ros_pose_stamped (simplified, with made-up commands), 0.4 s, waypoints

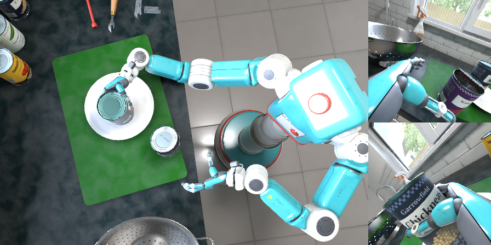R 434 -393 121, 59 80 11, 81 -59 3, 63, tips 10 -14 79, 13 74 80, 2 71 81, -9 70 80, -19 70 67. L 389 -111 137, 10 -95 -31, -99 -11 0, 63, tips 10 22 73, 13 -84 73, 2 -84 74, -8 -84 71, -20 -81 57. Camera 427 -112 1010, -12 -12 -99, -73 69 0
right_pose: {position: {x: 0.4344, y: -0.3933, z: 0.1209}, orientation: {x: -0.589, y: -0.312, z: -0.670, w: 0.327}}
right_gripper: {position: 0.0634}
right_thumb: {thumb_x: 0.0100, thumb_y: -0.0141, thumb_z: 0.0785}
right_index: {index_x: 0.0131, index_y: 0.0738, index_z: 0.0802}
right_middle: {middle_x: 0.0020, middle_y: 0.0710, middle_z: 0.0813}
right_ring: {ring_x: -0.0090, ring_y: 0.0701, ring_z: 0.0801}
right_little: {little_x: -0.0186, little_y: 0.0696, little_z: 0.0670}
left_pose: {position: {x: 0.3887, y: -0.1105, z: 0.1365}, orientation: {x: 0.602, y: -0.539, z: 0.439, w: 0.393}}
left_gripper: {position: 0.0634}
left_thumb: {thumb_x: 0.0100, thumb_y: 0.0218, thumb_z: 0.0730}
left_index: {index_x: 0.0134, index_y: -0.0842, index_z: 0.0734}
left_middle: {middle_x: 0.0024, middle_y: -0.0838, middle_z: 0.0741}
left_ring: {ring_x: -0.0083, ring_y: -0.0843, ring_z: 0.0714}
left_little: {little_x: -0.0197, little_y: -0.0808, little_z: 0.0571}

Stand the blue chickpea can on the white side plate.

right_pose: {position: {x: 0.4220, y: -0.4171, z: 0.1052}, orientation: {x: -0.598, y: -0.296, z: -0.678, w: 0.309}}
right_gripper: {position: 0.0620}
right_thumb: {thumb_x: 0.0119, thumb_y: 0.0108, thumb_z: 0.0835}
right_index: {index_x: 0.0133, index_y: 0.0607, index_z: 0.0831}
right_middle: {middle_x: 0.0029, middle_y: 0.0650, middle_z: 0.0821}
right_ring: {ring_x: -0.0079, ring_y: 0.0642, ring_z: 0.0817}
right_little: {little_x: -0.0185, little_y: 0.0690, little_z: 0.0681}
left_pose: {position: {x: 0.3889, y: -0.1106, z: 0.1359}, orientation: {x: 0.602, y: -0.539, z: 0.438, w: 0.394}}
left_index: {index_x: 0.0133, index_y: -0.0840, index_z: 0.0726}
left_middle: {middle_x: 0.0024, middle_y: -0.0834, middle_z: 0.0735}
left_ring: {ring_x: -0.0083, ring_y: -0.0834, ring_z: 0.0723}
left_little: {little_x: -0.0192, little_y: -0.0807, little_z: 0.0572}
